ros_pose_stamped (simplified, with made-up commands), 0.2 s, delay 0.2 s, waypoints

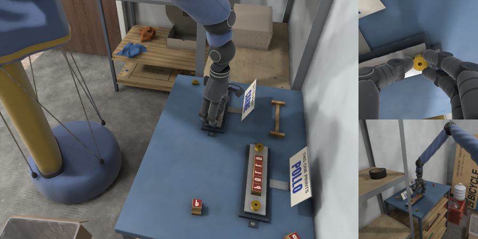R 487 -751 49, 0 1 -100, -89 -45 0, 14, tips 0 -19 175, 15 17 177, -15 18 177. Base. Camera 34 -1345 761, 33 63 -70, 88 -47 -1
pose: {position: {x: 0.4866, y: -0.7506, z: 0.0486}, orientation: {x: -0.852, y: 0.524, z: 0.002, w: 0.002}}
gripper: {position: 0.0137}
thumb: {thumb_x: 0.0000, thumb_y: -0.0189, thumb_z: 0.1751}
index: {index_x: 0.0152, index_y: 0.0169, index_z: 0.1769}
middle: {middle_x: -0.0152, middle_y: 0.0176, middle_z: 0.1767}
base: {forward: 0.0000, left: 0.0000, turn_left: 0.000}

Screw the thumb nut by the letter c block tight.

pose: {position: {x: 0.4865, y: -0.7511, z: 0.0487}, orientation: {x: -0.568, y: 0.823, z: 0.004, w: -0.001}}
gripper: {position: 0.0007}
thumb: {thumb_x: 0.0000, thumb_y: 0.0072, thumb_z: 0.1617}
index: {index_x: 0.0152, index_y: -0.0036, index_z: 0.1680}
middle: {middle_x: -0.0152, middle_y: -0.0029, middle_z: 0.1683}
base: {forward: 0.0004, left: -0.0003, turn_left: 0.000}
